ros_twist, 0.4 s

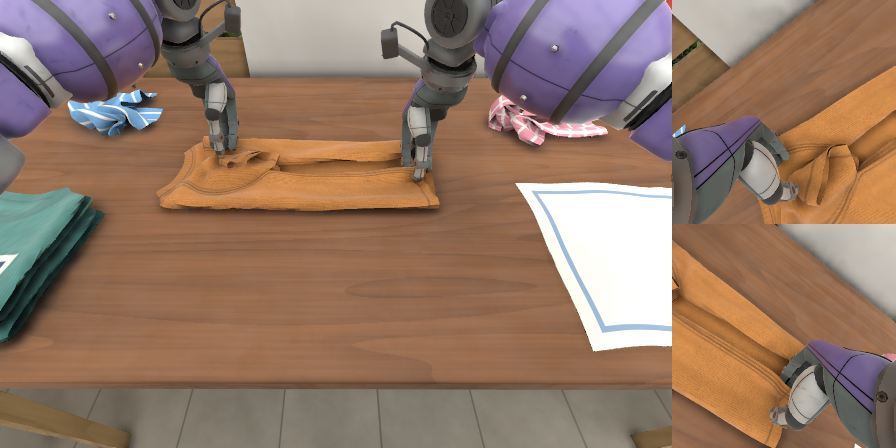R 605 -125 31, -47 0 -88, 88 0 -47, 35, tips 15 22 124, 21 72 126, 4 72 125, -13 72 122. L 663 188 37, -47 -1 -88, -88 0 47, 34, tips 15 -22 124, 21 -72 126, 4 -71 125, -12 -72 121. Base. Head 0 49. Camera 209 0 349, 66 0 -75, 0 -100 0

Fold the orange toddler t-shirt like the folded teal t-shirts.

right_twist: {linear: {x: 0.026, y: -0.002, z: 0.038}, angular: {x: 0.00, y: -0.11, z: 0.00}}
right_gripper: {position: 0.035}
right_thumb: {thumb_x: 0.000, thumb_y: 0.000, thumb_z: 0.000}
right_index: {index_x: 0.000, index_y: 0.000, index_z: 0.000}
right_middle: {middle_x: 0.000, middle_y: 0.000, middle_z: 0.000}
right_ring: {ring_x: 0.000, ring_y: 0.000, ring_z: 0.000}
left_twist: {linear: {x: 0.019, y: 0.001, z: 0.042}, angular: {x: 0.00, y: -0.09, z: 0.00}}
left_gripper: {position: 0.034}
left_thumb: {thumb_x: 0.000, thumb_y: 0.000, thumb_z: 0.000}
left_index: {index_x: 0.000, index_y: 0.000, index_z: 0.000}
left_middle: {middle_x: 0.000, middle_y: 0.000, middle_z: 0.000}
left_ring: {ring_x: 0.000, ring_y: 0.000, ring_z: 0.000}
cmd_vel: {linear: {x: 0.000, y: 0.000}, angular: {z: 0.000}}
head: {pan: 0.00, tilt: 0.00}
